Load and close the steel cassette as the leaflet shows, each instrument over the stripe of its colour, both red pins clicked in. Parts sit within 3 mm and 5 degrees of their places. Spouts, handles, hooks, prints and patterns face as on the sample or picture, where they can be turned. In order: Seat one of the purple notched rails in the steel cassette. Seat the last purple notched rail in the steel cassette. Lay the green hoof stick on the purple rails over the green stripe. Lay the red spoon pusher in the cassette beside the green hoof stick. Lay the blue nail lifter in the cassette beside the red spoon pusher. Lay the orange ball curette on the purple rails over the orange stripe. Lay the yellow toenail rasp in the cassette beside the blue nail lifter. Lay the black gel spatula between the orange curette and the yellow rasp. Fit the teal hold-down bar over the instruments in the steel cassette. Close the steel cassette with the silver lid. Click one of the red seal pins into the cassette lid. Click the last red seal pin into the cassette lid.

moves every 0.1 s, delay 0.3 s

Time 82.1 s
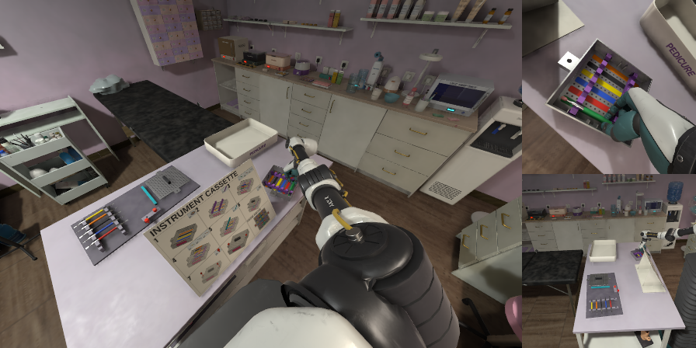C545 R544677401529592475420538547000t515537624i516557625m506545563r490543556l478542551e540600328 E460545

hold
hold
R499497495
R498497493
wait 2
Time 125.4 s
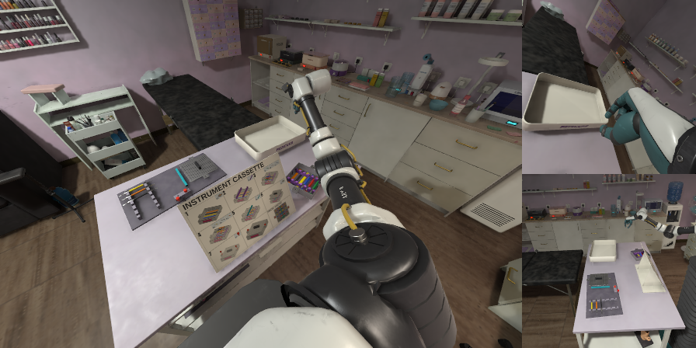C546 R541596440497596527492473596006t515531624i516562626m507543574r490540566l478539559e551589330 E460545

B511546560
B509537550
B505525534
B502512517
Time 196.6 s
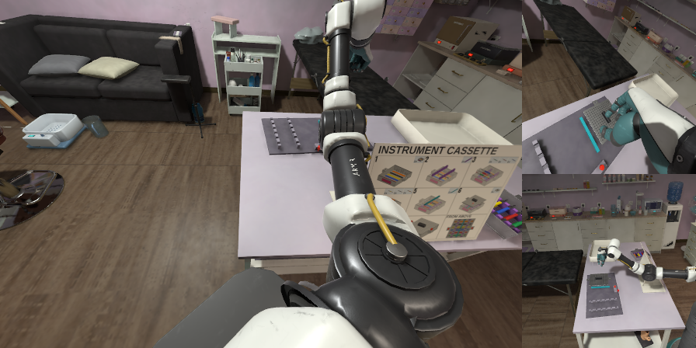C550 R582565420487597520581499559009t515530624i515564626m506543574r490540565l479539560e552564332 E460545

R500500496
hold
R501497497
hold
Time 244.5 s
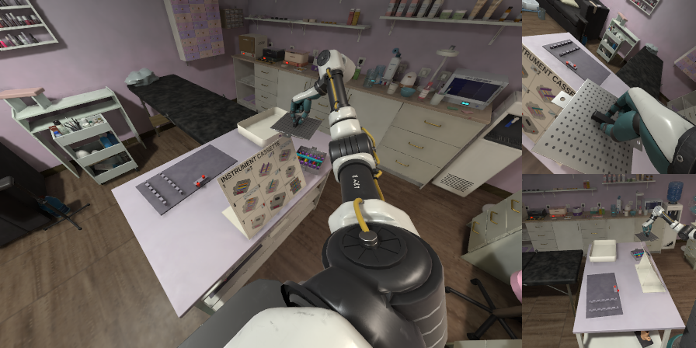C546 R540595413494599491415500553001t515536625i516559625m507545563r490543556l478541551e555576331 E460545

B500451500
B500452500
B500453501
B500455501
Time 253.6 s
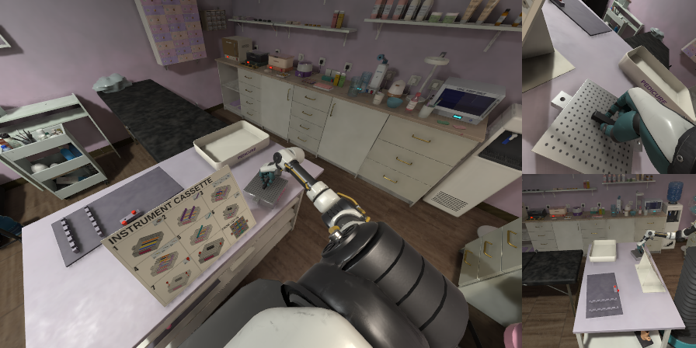C545 R508668392495600492415500552003t515534625i516560625m507545563r490543556l478541551e558616309 E460545

Rt500497500i500501500m500499507r500499504l500499503
Ri500499500m500500504r500497504l501499505
R499496499i500499500m500500503r500498504l501499504
R499492498m499500502r500499505l501499504
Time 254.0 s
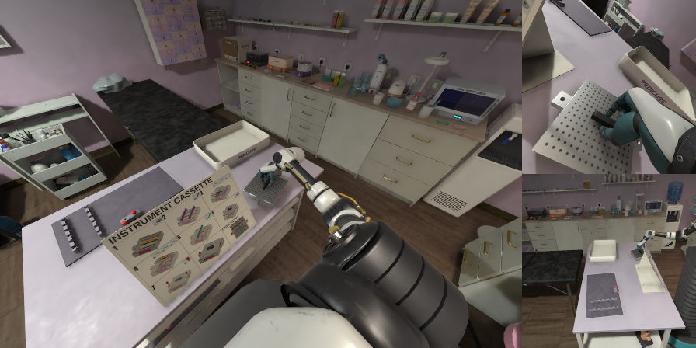C545 R508668392495600492415500552012t515528625i515566625m507543566r490543559l478540554e558616309 E460545

R500484498
R500477498m500500502
R500476499m500500502r500500501l500500501
R499481499m500500502
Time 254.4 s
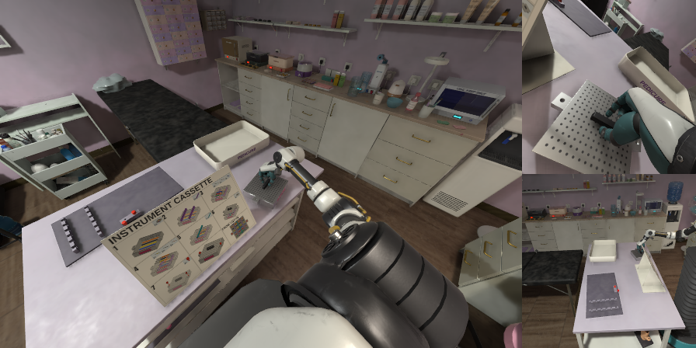C545 R508666391495600492415500552011t515528625i515565625m506543570r490540564l479539559e559616309 E460545

R499488499m500500502
R499493499
R500497499m500501502
hold
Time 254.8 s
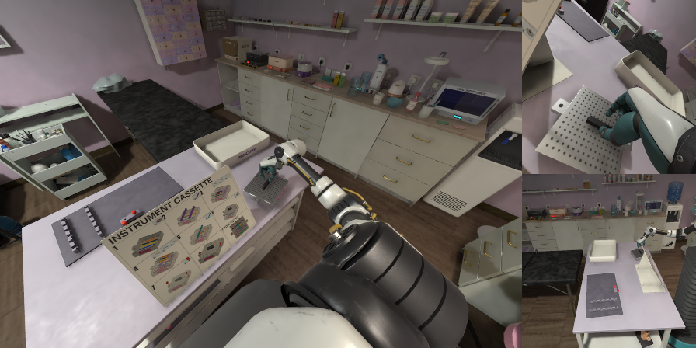C545 R508658392495600492415500552011t515528625i515566625m506543572r490540566l478539560e562613311 E460545

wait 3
Rt500496500i500506501m500500504
Rt499484502i501517502m499505523
Rt500471501i504530501m498528544
Rt500469499i507531498m497554544
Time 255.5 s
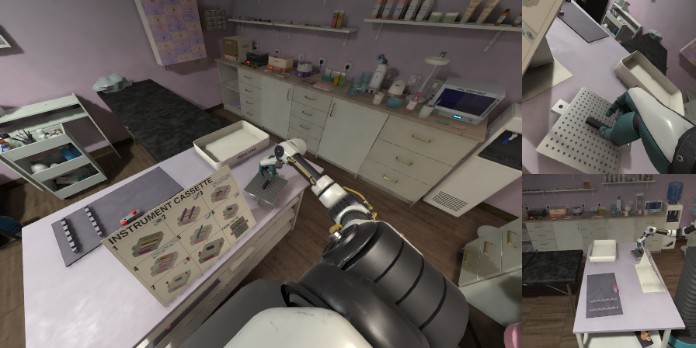C545 R508658392495600492415500552012t515528625i515566625m506543574r490540566l478539560e562612311 E460545

Rt501475496m499551527
Rt500486497i505511497m503536507
Rm503517500
Rm502508499
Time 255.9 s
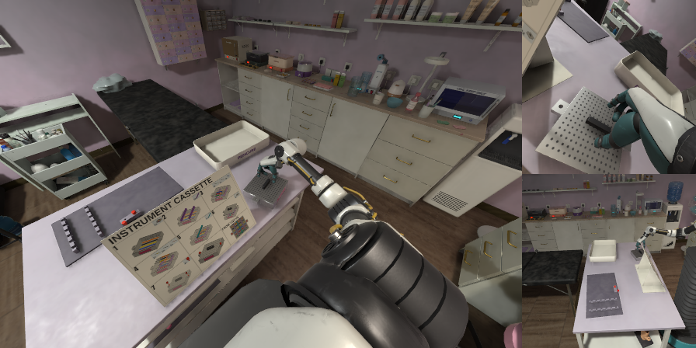C545 R508658392495600492415500552065t515502626i519595627m503568618r490540566l478539560e562612311 E460545

hold
R500497499t500505502i500492502m500494500
R500492499500501500500t500511501i500484501m500488500
R502485501500503500500t500511501i500485501m500488500
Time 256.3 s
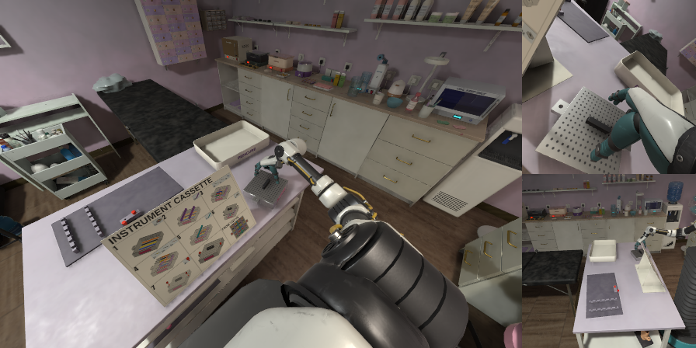C545 R508658392495600492415500552096t515488623i524605624m506606626r490540566l478539560e562612311 E460545

R506475505501508500500t500511501i500489500m500488500
R512468510501515500500t500508500i500489500m500488500
R519465515501523499500t500504499i500489500m500488500
R523466519501529499500t500502498i500489500m500488500
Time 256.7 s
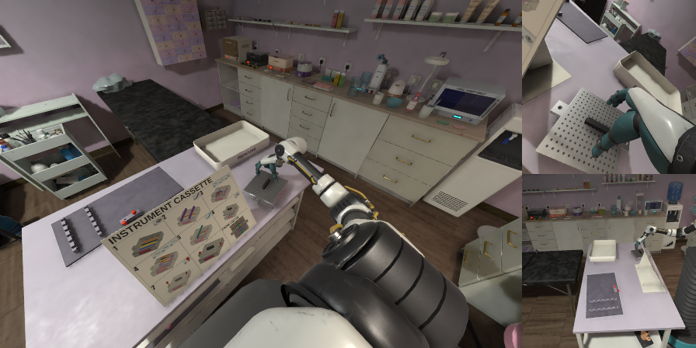C545 R508655392495600492416500554083t515496624i524591626m506596625r490540566l478539560e564611311 E460545

R524470521501531498500t500508499i500488500m500488500
R524474522501531498500t500510500i500488500m500488500
R524478522501531498500t500511500i500494500m500489500
R524481522501532498500t500512500i500496500m500495500
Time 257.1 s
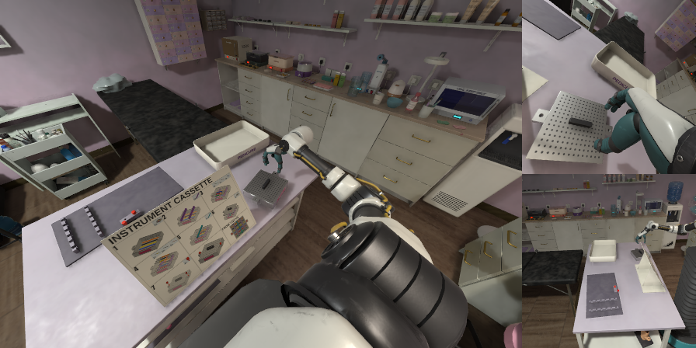C545 R515642398494600495435500576061t515504625i524578626m506581625r490540566l478539560e571604312 E460545

R524483522501532498500t500511500m500497500
R525484523501532498500
R524487522500531498500t500503499i500497499m500496499l501500499
R524489522500532498500t500504500i500500499m500499500l501500500
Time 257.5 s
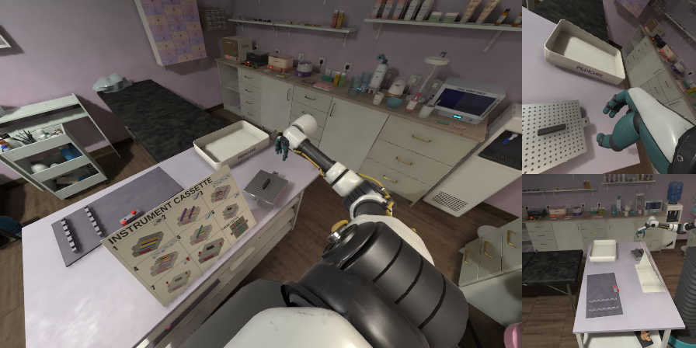C545 R526633408495600499474500597036t515517625i524568626m506568625r490540566l478539560e570603314 E460545

R523493521499530498500t500505499i500498499m500498499
R520496518499527497500t501510498i499496499m500496498r500500498l500501498
R515499513499520498500t500502500i500500501m500499500r500500501l500501500
R508500507500513498500t500505499i500498500m500498500r500500499l500500499
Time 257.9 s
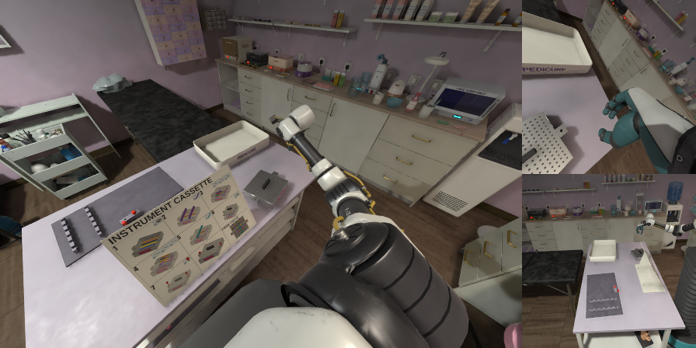C545 R537628417497600501520500598026t515524624i524565625m506565625r490540566l479539559e558605320 E460545

R504500502500506499500t499496502i501503501m500504502r500500501l500499501
Rt500497501m500503501
hold
Ri500501500
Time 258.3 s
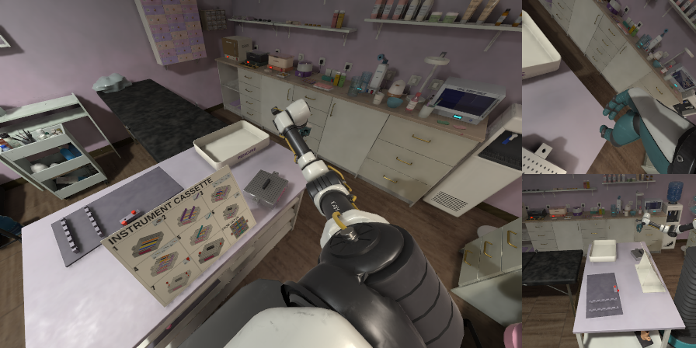C546 R544627424500600500548500588018t515531623i523564625m506563625r490540566l479540559e546603325 E460545

Rt500499500
B501503502
B502512507
B504525515
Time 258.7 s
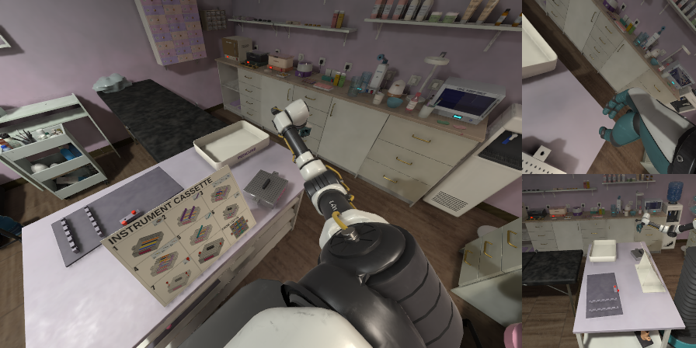C545 R544628424500600500549500587023t515528624i524566625m506566626r490540566l478539559e545603325 E460545

B506539523
B507550529
B508557532
B509561535
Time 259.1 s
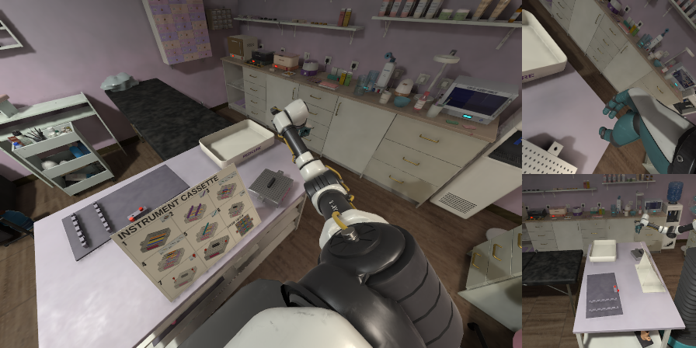C546 R542628423499600500549500587024t515527624i524566625m506566626r490540566l478539559e545603324 E460545

B509561536
B508558534
B507551530
B506542525
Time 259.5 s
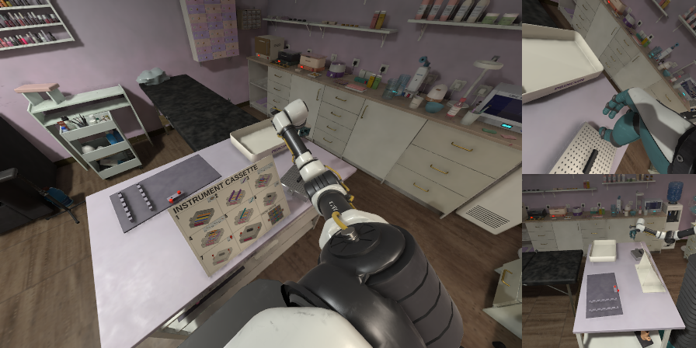C546 R543627423500600500549500587024t515527624i524566625m506566626r490540566l478539559e545603325 E460545

B504530518
B503517510
B502508505
B504510507
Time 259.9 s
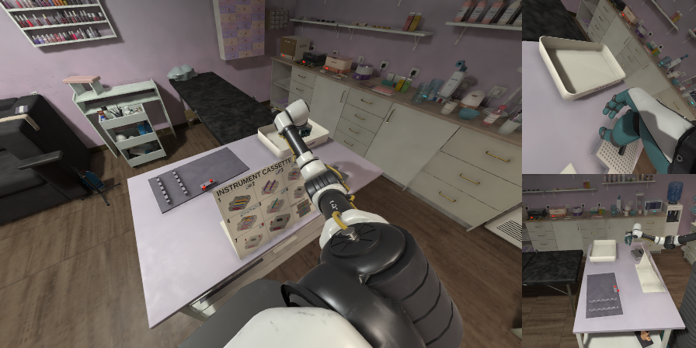C545 R546627424500600500549500587024t515527624i524566625m506566626r490540566l478539559e550603327 E460545

B509521514
B515535522
B519546529
B522554534
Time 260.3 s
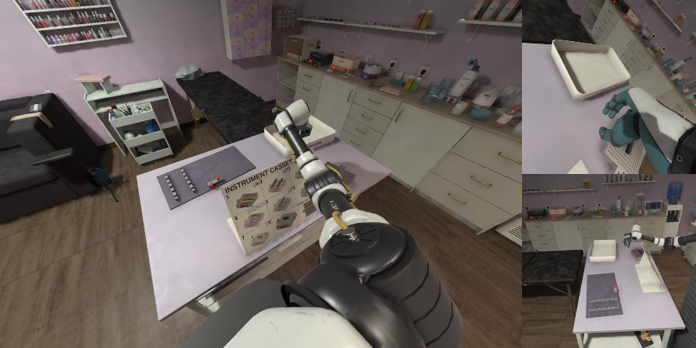C546 R545628424500600500549500587024t515527624i524566625m506566626r490540566l478539559e545603325 E460545

B524557536
B524558537
B522555535
B519549531
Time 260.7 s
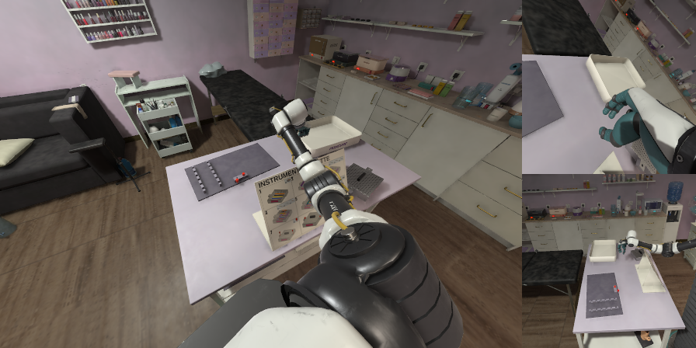C546 R543627423500600500549499587024t515527624i524566625m506566626r490540566l478539559e550603325 E460545

B516540526
B512530520
B507517511
hold
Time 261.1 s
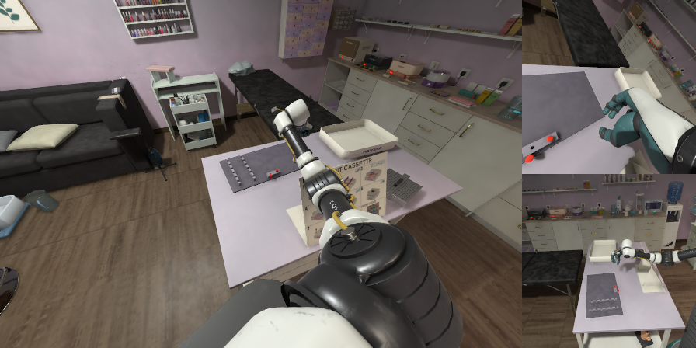C546 R545628424500600500549500587024t515527624i524566625m506566626r490540566l478539559e551603325 E460545

hold
hold
hold
hold
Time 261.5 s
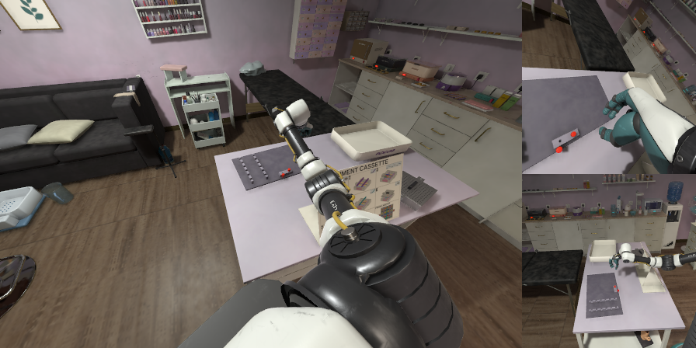C545 R546627424500600500549500587024t515527624i524566625m506566626r490540566l478539559e549603326 E460545

hold
hold
hold
hold
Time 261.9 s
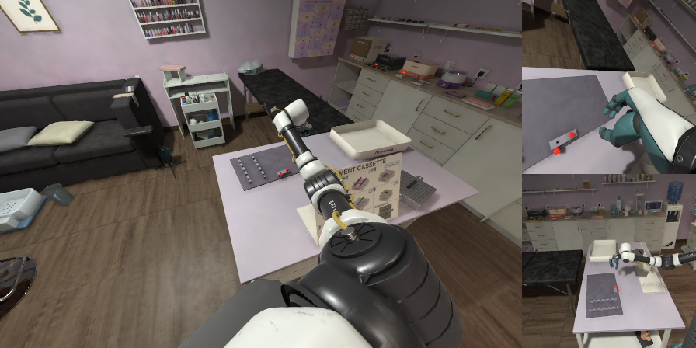C546 R544628424500600500549500587024t515527624i524566625m506566626r490540566l478539559e545603325 E460545

hold
R495500499
R489503499
R488517498
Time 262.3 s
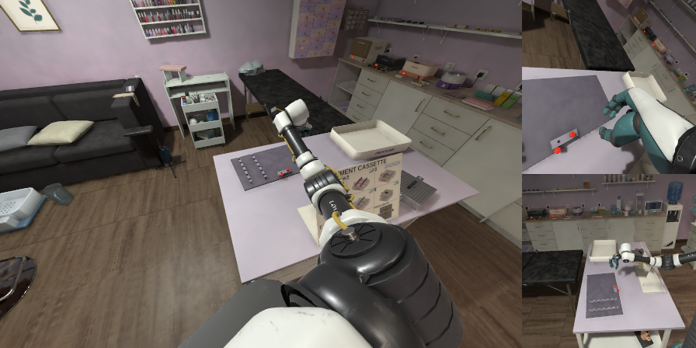C545 R544628424500600500549500587024t515527624i524566625m506566626r490540566l478539559e545603325 E460545

R493532496500499500500
R499548494
R503555493
R505555493
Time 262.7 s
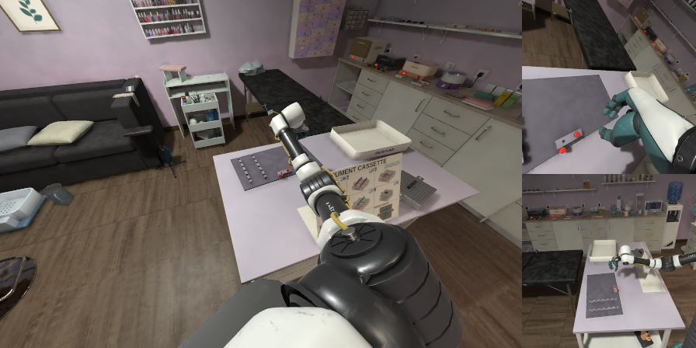C545 R541631424500600500549500587024t515527624i524566625m506566626r490540566l478539559e542604325 E460545

R505547493
R504532495501499500500
R503520496
R501508497
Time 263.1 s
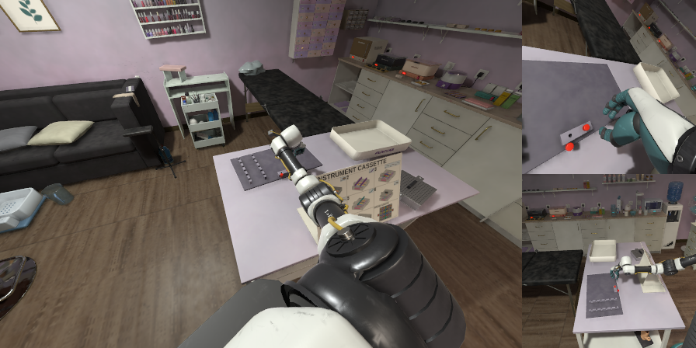C545 R542655422500600500548501588024t515527624i524566625m506566626r490540566l478539559e542611320 E460545

hold
hold
hold
hold
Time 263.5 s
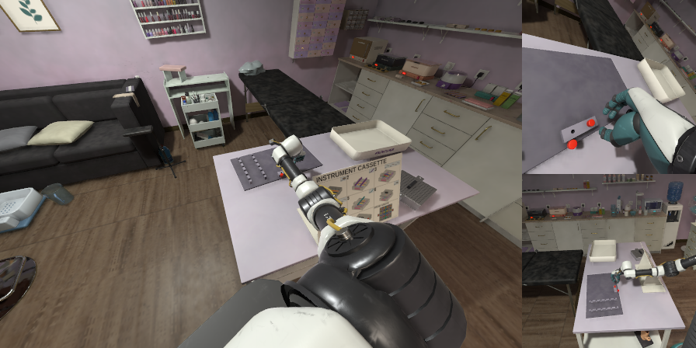C545 R543663421500600500547500588024t515527624i524566625m506566626r490540566l478539559e542613318 E460545

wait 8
R495502500
R490507501
R488514500
R490518500t500505500i500495500m500494500
R495516499
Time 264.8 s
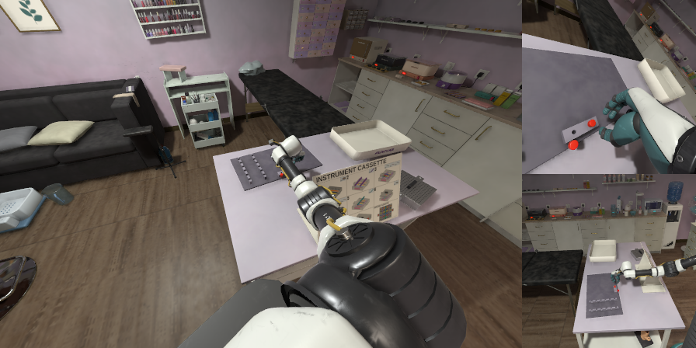C545 R542664422500600500547500588024t515527624i524566625m506566626r490540566l478539559e541613318 E460545

R498509498t500505500i500495500m500494500
R500503498500501500500t500505500i500495500m500494500
Rt500504500i500495500m500494500
Rt500502500i500494500m500497500
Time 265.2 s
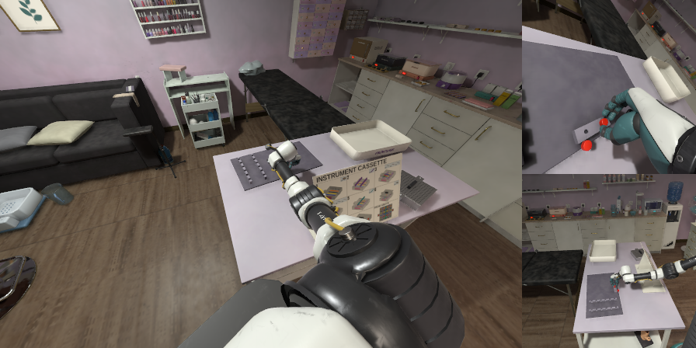C546 R539671422500600500548500588015t515531624i524562625m506561626r490540566l478539559e535613319 E460545

Rt500500499i500494500m500500499
Rt500505498i499498499m500496498
Rt500510497i499498498m500494497r500500498l501501499
R500498497m500494498r500500497l501500497
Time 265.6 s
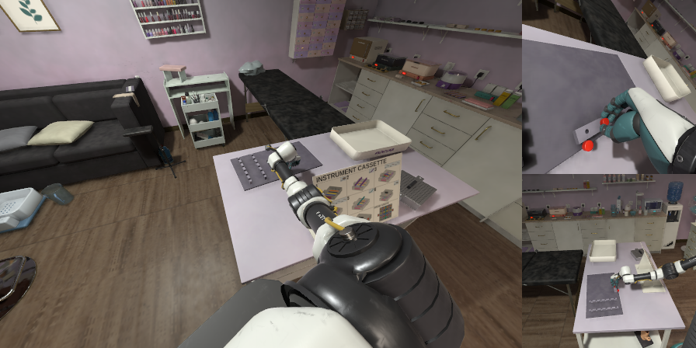C545 R539672422500600500548500588010t515533625i524557626m506558626r490540566l478539559e534612320 E460545

R500498497i499497499l501500497
R500498497r500500497l501500497
Rt500508498i499496499r500500497
Rl500500498
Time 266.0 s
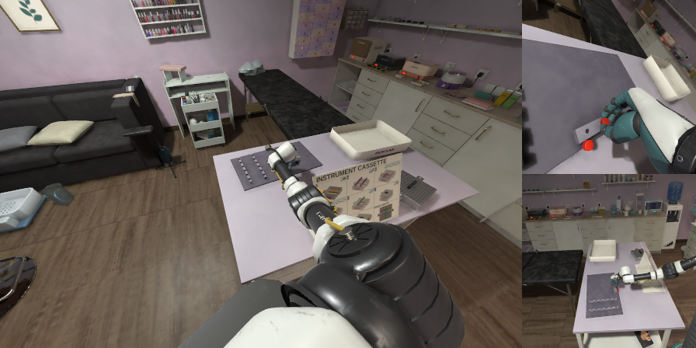C546 R539672422500600500548500588008t515534624i524557625m507557626r490540564l479539557e534613320 E460545

Rt500509497i499495498r500500497l500500498
Rt500510497m499493497l500500498
R500495498i499495498r500501497l500501498
R500489498t500509498
R500478498t500507498i499496499m500495498l500501499
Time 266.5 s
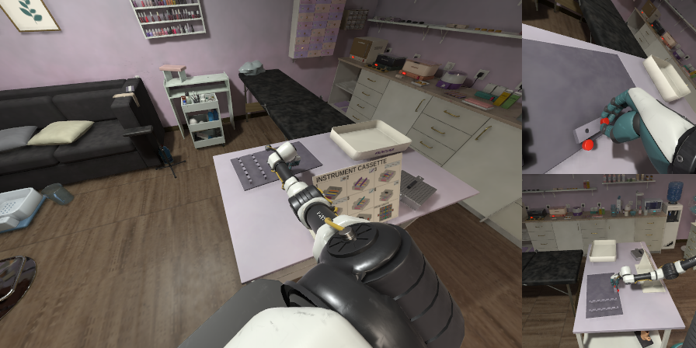C545 R539672422500600500548500588008t516534624i524557625m507557626r490540560l479539554e534613319 E460545

R500465498r500502499l500501499
R500453498t500508498
R500442498
R500436498
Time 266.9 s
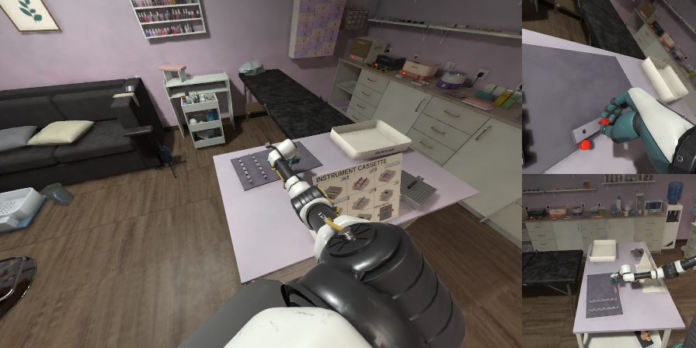C546 R539667422500600500548500588008t515534625i524557625m506557626r490541557l478540552e536613319 E460545

R500433499t500510497m500495498
R500433499t501511497m499494498l500501500
R499434499i499495498m499494497r499501499
R499438498l500501499
